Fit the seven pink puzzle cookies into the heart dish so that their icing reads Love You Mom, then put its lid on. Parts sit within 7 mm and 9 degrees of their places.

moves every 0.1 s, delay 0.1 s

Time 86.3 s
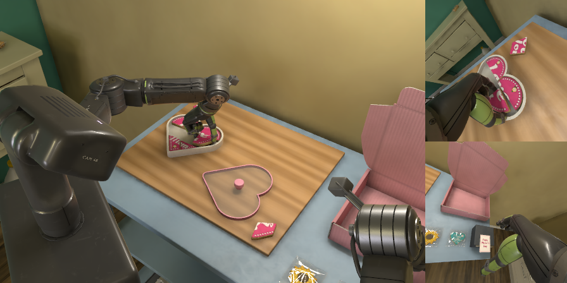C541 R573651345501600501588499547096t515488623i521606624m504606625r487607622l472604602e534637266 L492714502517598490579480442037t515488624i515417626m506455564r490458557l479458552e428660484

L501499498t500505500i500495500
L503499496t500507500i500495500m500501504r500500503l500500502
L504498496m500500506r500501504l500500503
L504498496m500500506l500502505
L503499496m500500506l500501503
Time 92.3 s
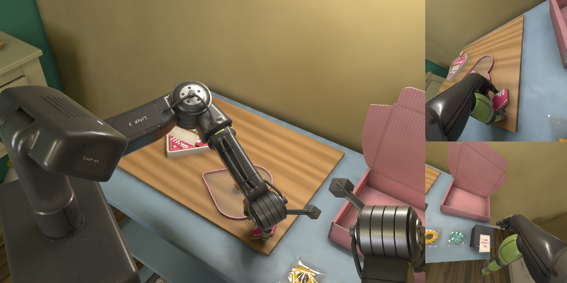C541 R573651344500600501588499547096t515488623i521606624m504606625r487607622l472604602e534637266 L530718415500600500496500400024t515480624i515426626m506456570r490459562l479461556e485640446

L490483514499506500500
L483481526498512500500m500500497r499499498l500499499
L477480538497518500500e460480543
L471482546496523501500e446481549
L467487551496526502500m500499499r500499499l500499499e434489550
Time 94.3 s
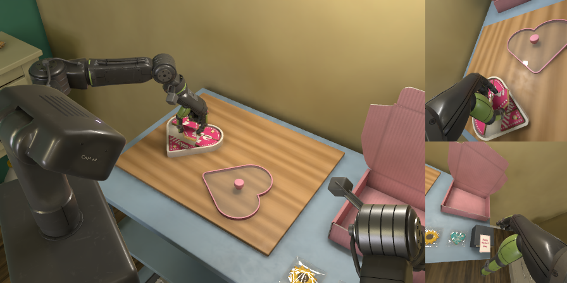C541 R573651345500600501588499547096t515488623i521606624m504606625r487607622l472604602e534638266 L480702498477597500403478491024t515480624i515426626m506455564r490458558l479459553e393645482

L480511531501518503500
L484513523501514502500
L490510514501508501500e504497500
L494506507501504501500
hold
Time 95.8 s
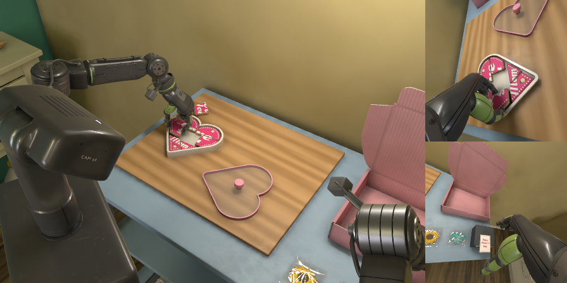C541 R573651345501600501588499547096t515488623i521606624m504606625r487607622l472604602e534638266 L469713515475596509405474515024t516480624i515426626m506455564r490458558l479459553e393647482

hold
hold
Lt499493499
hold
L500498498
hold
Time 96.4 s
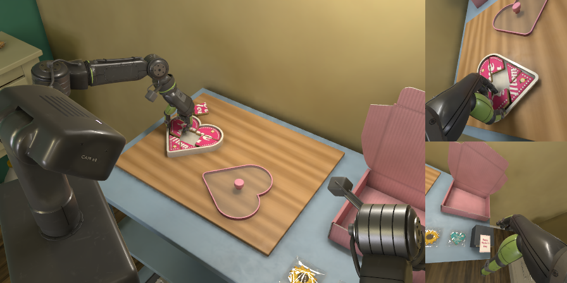C541 R573651345501600501588499547096t515488623i521606624m504606625r487607622l472604602e534638266 L469714515475596509405474516024t515480624i515426626m506455564r490458558l479459553e394647482

L500499498
hold
hold
Lt501494499i500506499
L499500499t500498500i500502500
L499499499t500501500i500499500
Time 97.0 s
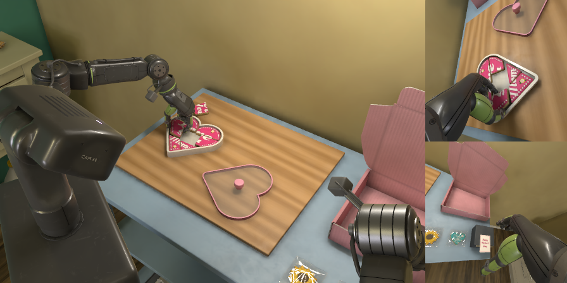C541 R573651345501600501588499547096t515488623i521606624m504606625r487607622l472604602e534638266 L469714514475596509405474516024t515480624i515426626m506455564r490458558l479459553e393647482

L498498499t500503500i501497500
L496498500t500505500i500495500
L494498501t500507500i500494500m500501504r500500502l500501502
L494498501t500505500m500500506
L495499500i500498500m500500506r500501506l500501505
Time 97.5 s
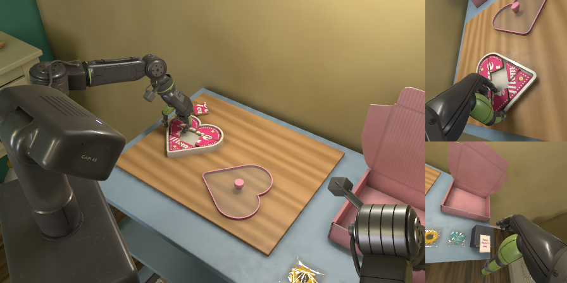C541 R573651345501600501588499547096t515488623i521606624m504606625r487607622l472604602e534638266 L468714515475596509405474515033t515486625i515420626m506456566r490458559l478460553e392647481

L497499499m500500506
Lr500501505l501501504
Lr500501503l500500502
L499499499m500500501r500500502
Lr500500501l500500501
hold
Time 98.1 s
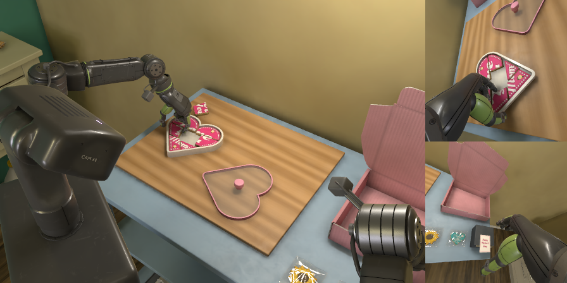C541 R573651345500600501588499547096t515488623i521606624m504606625r487607622l472604602e534638267 L467714515475596509405474515035t514488624i515419626m506456574r490460566l478461559e391648481

L499496499t501512500i500488500m500500501
L499491499
L502488503500499499500
L507487510500497497500
L513487520499495495500t500501500
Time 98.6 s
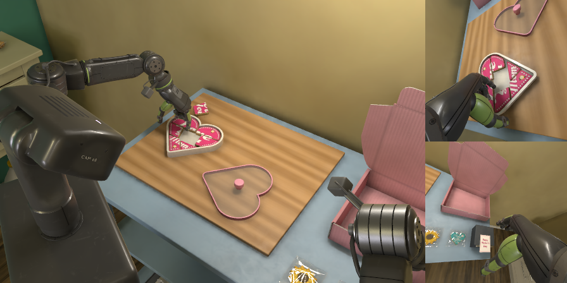C541 R573651345501600501588499547096t515488623i521606624m504606625r487607622l472604602e534638266 L467711516476597509404475514052t515499625i515407626m506456574r490460566l478461560e391647481

L519488531498492493500
L525492540498489491500
L528498544499488490500
L526504542499488490500
L522509535500490491500
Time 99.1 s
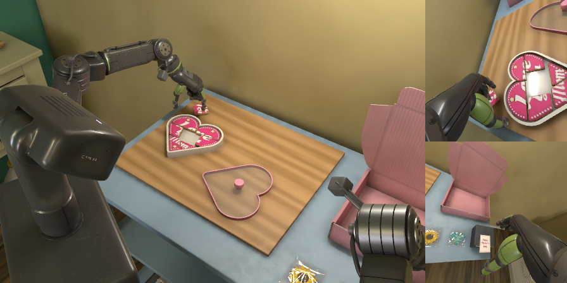C541 R573651345501600500588499547096t515488623i521606624m504606625r487607622l472604602e534638266 L481708536490599502401490497053t515499625i515407626m506456575r490460566l478461560e406645484

L515511524501493493500
L508508513501496496500
L503504506501498498500
hold
L500499499
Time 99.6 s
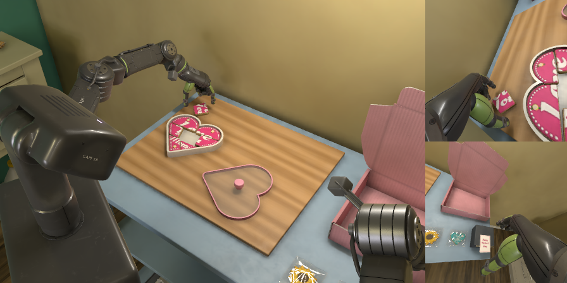C541 R573651345501600501588499547096t515488623i521606624m504606625r487607622l472604602e534638266 L487713546499600501401499488053t515499625i515407626m506456575r490460566l478461560e420650485

hold
hold
L500506499500499500500t500489500i500510500
L500512499
L500511499t500489500i500510500
L499506499t500490500i500510500
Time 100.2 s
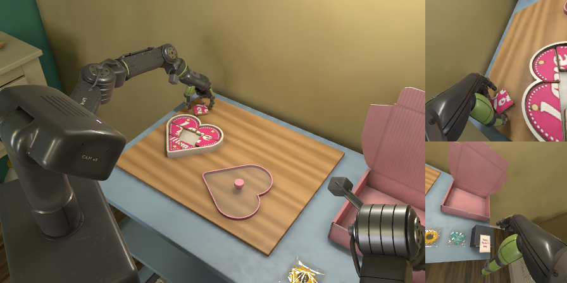C541 R573651345501600501588499547096t515488623i521606624m504606625r487607622l472604602e534638266 L487716546499600501401499487040t515490625i515416626m506456575r490460566l478461560e421651485

Lt500490500i500510500
L499499499t500491500i500506500
Lt500499499i500504499m500500499r500500499
Lt500496499i500507499m500500497r500500497l501500497
Li501507499
L500498499t501492499i501508499m500500497r500500497
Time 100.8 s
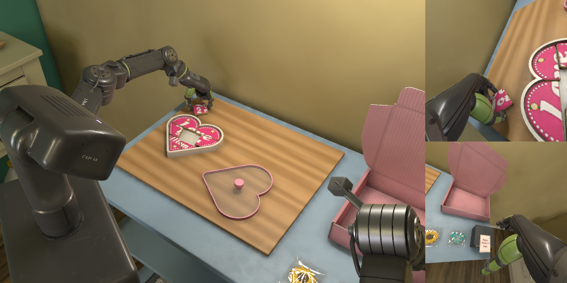C541 R573651345501600501588499547096t515488623i521606624m504606625r487607622l472604602e534638266 L487718546499600501401499487029t515484624i515424626m506456573r490460564l479461558e422653485

L499494499m500500497r500500497l501500497
L499490498m500500497
L499486495500498500500m500500497r500500497
L498484491500495500500t500492499m500500497r500499497l500499498
L496482485500491501500
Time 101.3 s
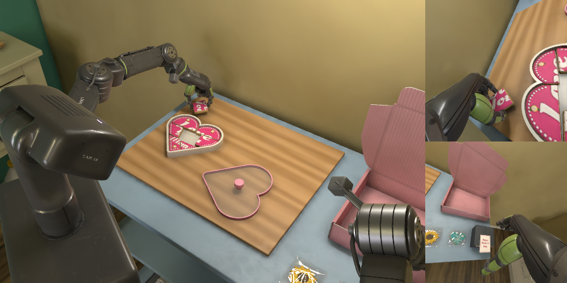C541 R573651345500600500588499547096t515488623i521606624m504606625r487607622l472604602e534638266 L487715545499600501401499486028t515483624i515424626m506456569r490460561l479461555e419651485

L495482480500489500500m500500497
L495486476500487500500
L494490474500485500500r499499499l500499499
L495492473499485500500
L495493472499485500500
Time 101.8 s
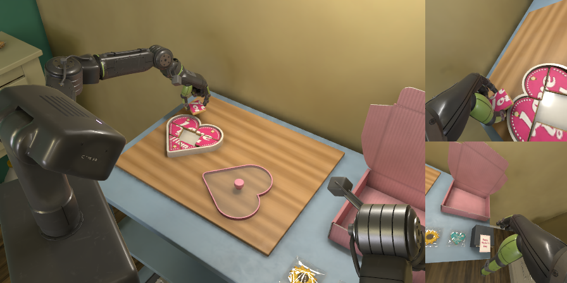C541 R573651345501600501588499547096t515488623i521606624m504606625r487607622l472604602e534638266 L484707534499600502408500462028t515483624i515424626m506456565r490459558l479459553e402645484

L494493472500484500500
L494493471500483500500
L493496468500481500500
L493499467500480500500
L494502470499482500500
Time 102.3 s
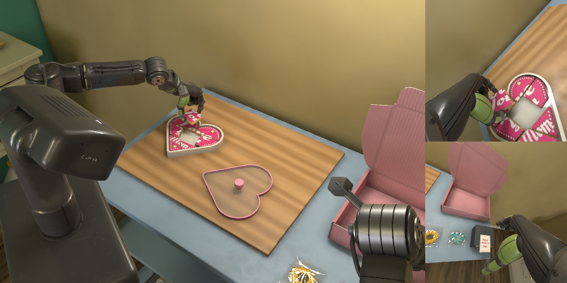C541 R573651345500600501588499547096t515488623i521606624m504606625r487607622l472604602e534638266 L481704517500600501425501434028t515483624i515424626m506456565r490458558l479459552e390648480

L495505475499484500500
L496506482500489500500
L497506489500494500500
L499503495
hold
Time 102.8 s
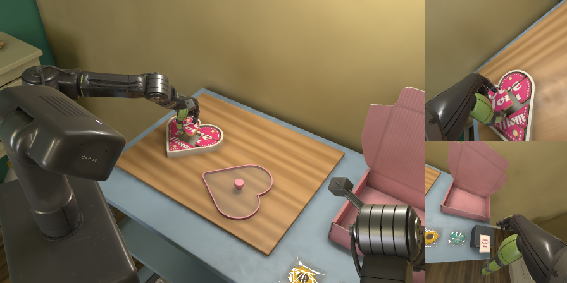C541 R573651345500600501588499547096t515488623i521606624m504606625r487607622l472604602e534638267 L479707507500600501440501420028t515483624i515424626m506456565r490458558l479459552e388649480

hold
hold
L498503499500498500500
L497508499
L498510498500499499500
L499508499
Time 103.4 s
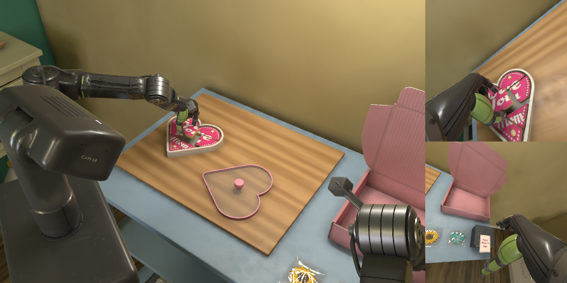C541 R573651345500600501588499547096t515488623i521606624m504606625r487607622l472604602e534638267 L479709507500600501442500419028t515483624i515424626m506456565r490458558l479459552e388649480

L499505499
L499503499
hold
hold
hold
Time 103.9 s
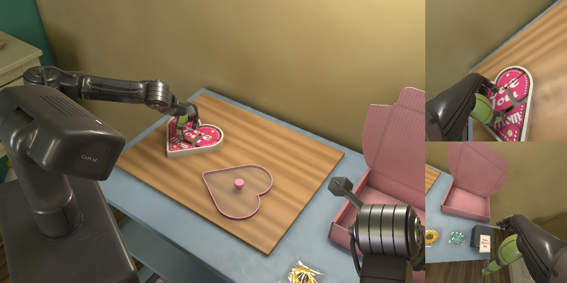C541 R573651345500600501588499547096t515488623i521606624m504606625r487607622l472604602e534638267 L479712507501600501442501419028t515483624i515424626m506456565r490458558l479459552e388649480

L499499499t501496500i500504500
L499500499t500499500i500501500
Lt500502500i500498500
Lt500504500i500496500
L499497500t500506500i500493500m500500502r500500502l500500502
Lm500501506r500501504l500500503
L499497499t500503500i500497500m500500506l500501503
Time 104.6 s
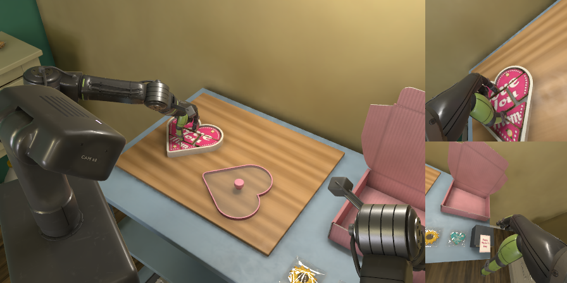C541 R573651345500600501588499547096t515488623i521606624m504606625r487607622l472604602e534638267 L479713507501600501442501419034t515487624i515420626m506456565r490458558l478459553e388649480

Lm500500506l500500503
Lm500500504r500500502l500500502
L500499499m500500503r500500502l500500502
L500498499t500499500i500499500r500501504l501502503
L499494499t500495500i500504500m500499500r500500502
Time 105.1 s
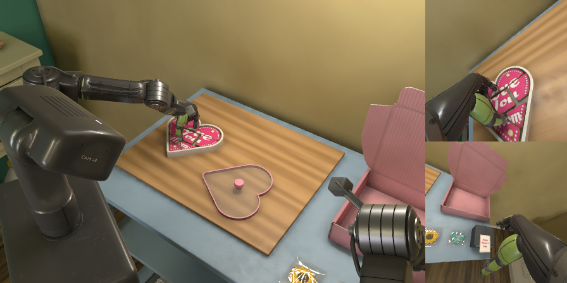C541 R573651345501600501588499547096t515488623i521606624m504606625r487607622l472604602e534638267 L479712507501600501442501419039t515490624i515417626m506457573r490459563l478459557e388649480

L500489498500501500500t500498500i500502500m500500501r500500502
L505487491500506500500t500496500i500503500m500500499
L511486483500512500500t500501500i500499500m500500501r500500501
L518486472501521500500
L525486463501528500500
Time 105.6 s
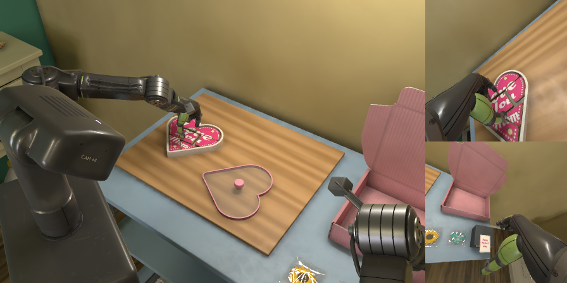C541 R573651345501600501588499547096t515488623i521606624m504606625r487607622l472604602e534638267 L481707503501600500434501425034t515486624i515419626m506456574r490460566l479461559e388649480

L530489456500533500500
L532493452500537500500
L533496450500538500500
L534498450500538500500
L534500451500538500500e542486506
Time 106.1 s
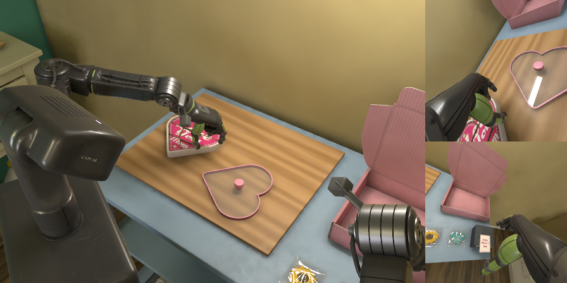C541 R573651345501600501588499547096t515488623i521606624m504606625r487607622l472604602e534638267 L498703479500600501402500479036t515488624i515418626m506456575r490460566l479461559e398645483

L532503452499537500500
L528506458499532500500
L522510466500526500500
L514509478500517499500
L507507487500510499500
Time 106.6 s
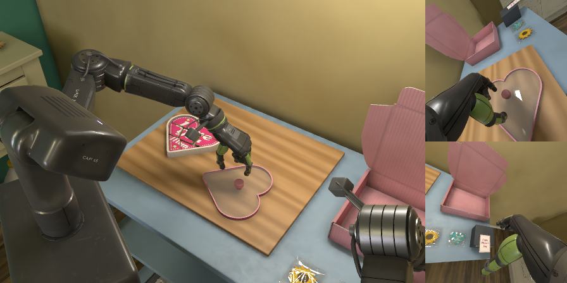C541 R573651345500600501588499547096t515488623i521606624m504606625r487607622l472604602e534638266 L514706456499600501409499541036t515488624i515418626m506456575r490460566l479461559e421641485

L502504494
hold
L499499500499500500500
hold
hold
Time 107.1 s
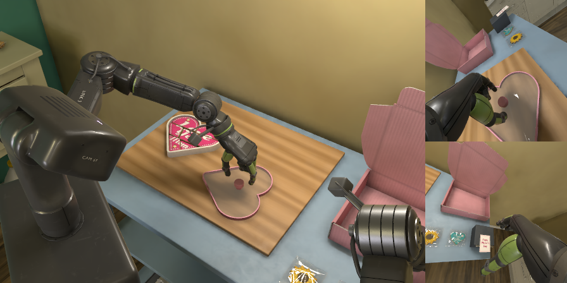C541 R573651344501600501588499547096t515488623i521606624m504606625r487607622l472604602e534638266 L516709452500600501413500549036t515488624i515418626m506456575r490460566l479461559e425642485

hold
hold
L499499501
hold
hold
L499499500
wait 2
L498506499t500488500i500511500
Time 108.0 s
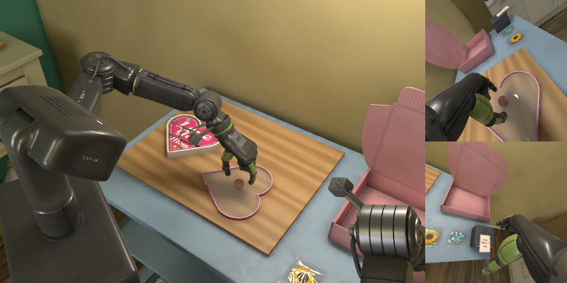C541 R573651345500600501588499547096t515488623i521606624m504606625r487607622l472604602e534638266 L516709453500600501413500549036t515488624i515418626m506456575r490460566l479461559e425643485

L498512499
L498511499t500489500i500512500
L499506499t500490500i500514500
Lt500490500i500507500
Lt500494500i500503499
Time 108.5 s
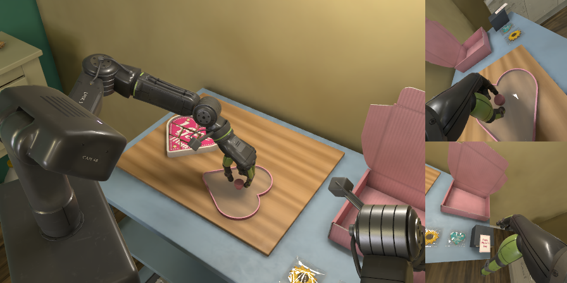C541 R573651345500600501588499547096t515488623i521606624m504606625r487607622l472604602e534638266 L516713452500600500413500549017t515475625i515431626m506456575r490460566l479461559e425644485

Lt500499499i501505498m500500499
Lt501496498i502511497m500500497r500500497l500499498
Lt501492497i502515496l501500497
Lt501490497i502512497m500500497r500500497l501500497
L499495500t501486497i502512497m500500497r500500497l501499497
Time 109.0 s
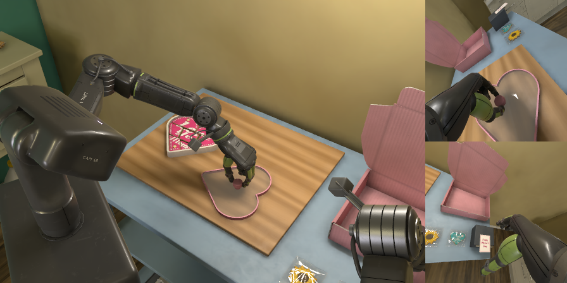C541 R573651345500600501588499547096t515488623i521606624m504606625r487607622l472604602e534638266 L516713452500600501413500549012t515474624i516437625m506456572r490460564l479461558e425644485

L498491501501499499500m500500497r500500497l501500497
L495487506501495499500m500500497l500500498e492492500
L490484513500490499500i501513496m500500497r500499497l500500498
L484482522499484499500
L479482530499478499500m500500497r500499497l500499498
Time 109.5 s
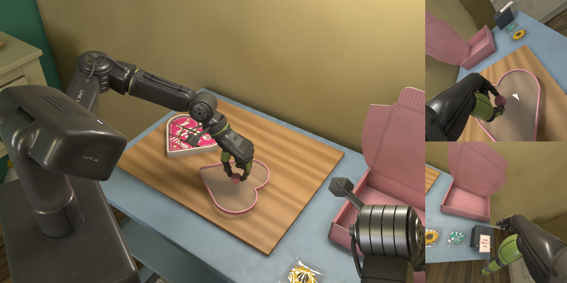C541 R573651344500600501588499547096t515488623i521606624m504606625r487607622l472604602e534638266 L514708455501600501409500542011t515472624i516436626m506456568r490460560l479461554e420642485

L475485535500474499500
L473489538500471499500m500500497r500499498l500499498
L472491540500470499500
L472491540500470499500
L472492540500469499500m500499499r499499499l500499500
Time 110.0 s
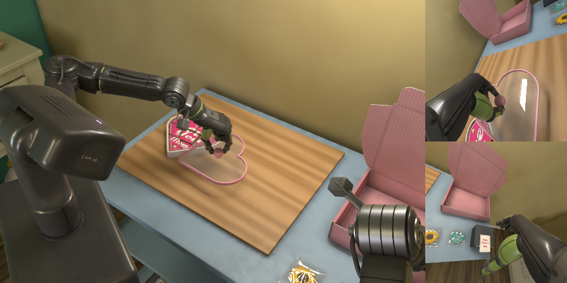C541 R573651345500600501588499547096t515488623i521606624m504606625r487607622l472604602e534638266 L501701475503600501400503493011t515472624i515436626m507456564r490458557l478459551e400645483

L472493541501468499500
L472495541501469499500
L473498539501470499500
L476502535501473499500
L480506529501478499500
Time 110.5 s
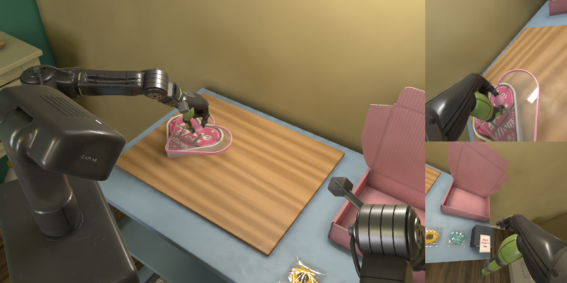C541 R573651345500600501588499547096t515488623i521606624m504606625r487607622l472604602e534638266 L486699498505600504421506439012t515472624i515436626m507455563r490458556l478458551e387649479

L487506518501485500500
L493504509501492500500
L497502504501497500500
L498500500
hold
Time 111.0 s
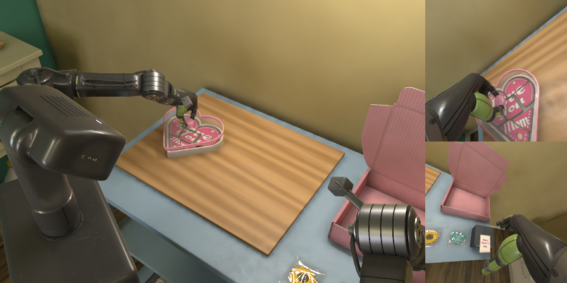C541 R573651345500600501588499547096t515488623i521606624m504606625r487607622l472604602e534638267 L480702508505600507439508421012t515472624i515436626m507455563r490458556l478458551e385650479

hold
hold
hold
hold
L500497498
hold
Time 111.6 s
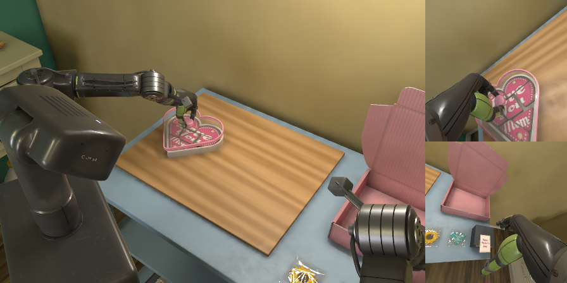C541 R573651345501600501588499547096t515488623i521606624m504606625r487607622l472604602e534638267 L480702508504600507439508421012t515472624i515436626m507455563r490458556l478458551e385650479

hold
hold
L499500499
L499502500
L499504500
L499504500501500501500
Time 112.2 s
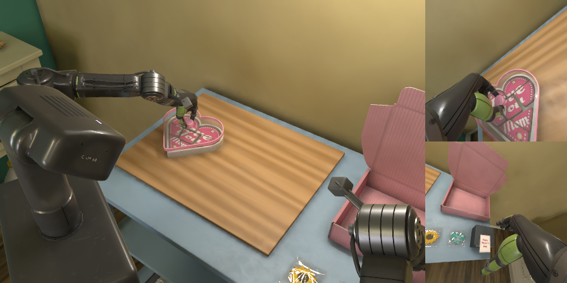C541 R573651345501600501588499547096t515488623i521606624m504606625r487607622l472604602e534638266 L480703508504600507439508421012t515472624i515436626m507455563r490458556l478458551e385650479

L500504499
L500504499
L499504500
L500503500
L501501500
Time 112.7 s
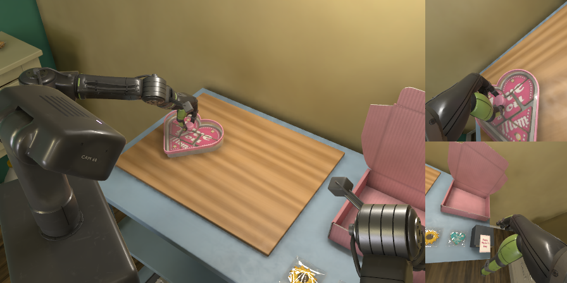C541 R573651345500600501588499547096t515488623i521606624m504606625r487607622l472604602e534638266 L480706509503600507439508422012t515472624i515436626m507455563r490458556l478458551e386650479

L501500501
L501500502
L502500502499500500500
L501501501498500501500
L500501501498500502500
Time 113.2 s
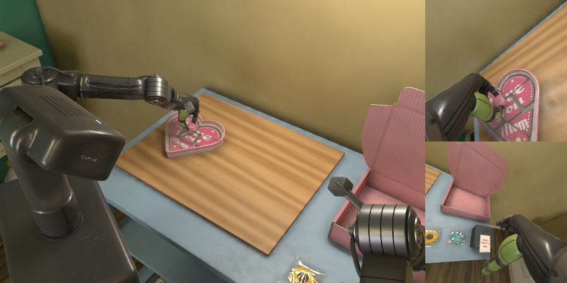C541 R573651345501600501588499547096t515488623i521606624m504606625r487607622l472604602e534638266 L481707510503600506438507421012t516473624i515437626m507455563r490458556l478458551e387650480

L500502501498500502500
L500502500498500502500
L500501499
L499501499
hold
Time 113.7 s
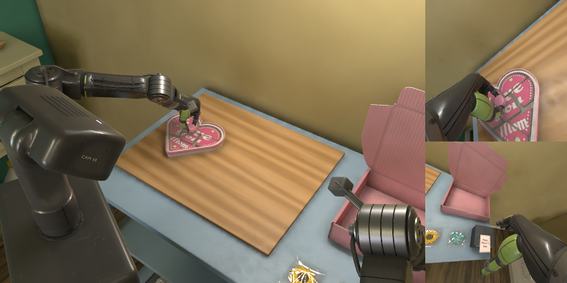C541 R573651345500600501588499547096t515488623i521606624m504606625r487607622l472604602e534638266 L481709510500600503438502421012t516473624i515437626m507455563r490458556l478458551e389649480

hold
hold
L499500499499500500500t501488497i501511497r500499500
Lt501495499i501505499
L500499499t500501500i500499500r500501500
Lt500503500i500498500r500501500
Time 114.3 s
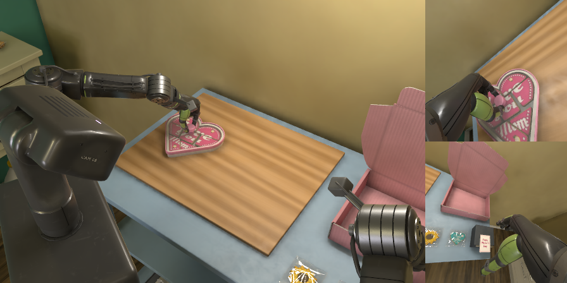C541 R573651345501600501588499547096t515488623i521606624m504606625r487607622l472604602e534638266 L481709510500600502438502421013t516473625i515436626m507455563r490457556l478458551e389649480

Lt500504500i500496500
Lt500512500i500486500m500500502r500501502l500501501
Lt500522499i500476499m500501506r500501504l501502505
L499498499t500518500m500502507l500501503
Lm500501508r500501506l501502504
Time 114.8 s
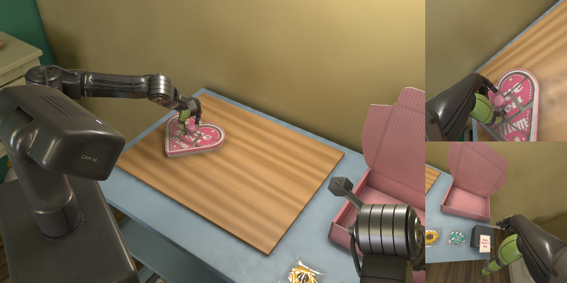C541 R573651345500600501588499547096t515488623i521606624m504606625r487607622l472604602e534638267 L481709510500600502438501421038t515489625i515417626m507456567r490459559l478460554e389649480

Li500497500l501502503
Lm500500504r500500505
Lr500500502l501500502
Lr500500502
L499497499
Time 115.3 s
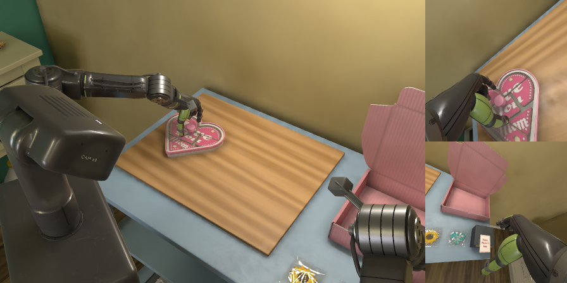C541 R573651345501600501588499547096t515488623i521606624m504606625r487607622l472604602e534638266 L481709510500600502438502421048t515496625i515411625m507457574r490460565l479462558e389649480

L499494499l500500501
L499489499
L499484499
L496483499
L492482498
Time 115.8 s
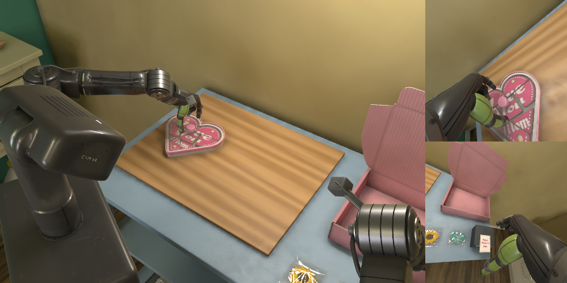C541 R573651345501600501588499547096t515488623i521606624m504606625r487607622l472604602e534638266 L481704510500600502438502421047t515496625i515411625m507457574r490460566l479462559e389649480

L485479496
L478475495
L472472494
L466471493499500500500
L464474492
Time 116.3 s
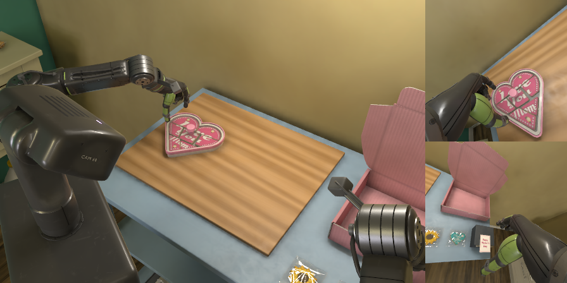C541 R573651345500600501588499547096t515488623i521606624m504606625r487607622l472604602e534638266 L469691508500600503439502421047t515496625i515411625m507457574r490460566l479462559e380651476

L466479492499500501500
L474485494e486512489
L484491496
L493496498
hold
